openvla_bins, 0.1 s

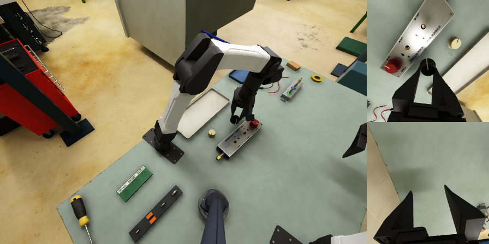R 580 135 518, -2 48 88, -78 -55 28, 75. L 221 -18 658, -8 58 81, -94 -31 13, 30. Camera 632, 0 -55 -84

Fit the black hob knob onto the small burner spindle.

128 128 128 128 128 128 255 134 130 125 129 110 99 69
